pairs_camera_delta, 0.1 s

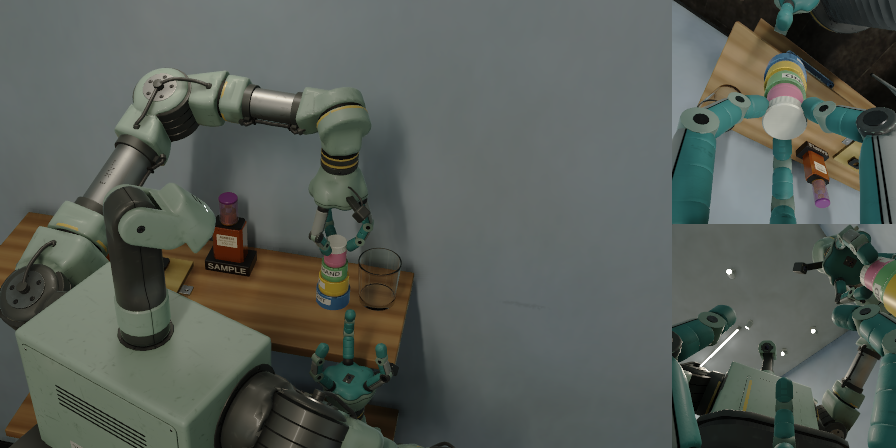R 25 189 1434, 3 -80 -60, -88 -30 36, 88, tips 0 -52 146, 46 26 146, -45 26 147. L 0 28 1467, -4 81 59, -60 46 -66, 31, tips 0 25 145, 22 -10 146, -18 -12 146. Base. Camera 1165, 3 -80 -60

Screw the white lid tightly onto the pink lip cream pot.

R: position x=+0 y=+0 z=-1 rotation rx=+0.1 ry=+0.0 rz=+0.0 grip=+1 thumb thumb_x=+0 thumb_y=+0 thumb_z=+0 index index_x=+0 index_y=+0 index_z=+0 middle middle_x=+0 middle_y=+0 middle_z=+0 | L: position x=-9 y=+29 z=+72 rotation rx=+0.8 ry=-3.5 rz=-2.8 grip=-15 thumb thumb_x=+0 thumb_y=-18 thumb_z=-8 index index_x=-24 index_y=+12 index_z=-13 middle middle_x=+18 middle_y=+14 middle_z=-11 | base forward=+0 left=+0 turn_left=+0.0
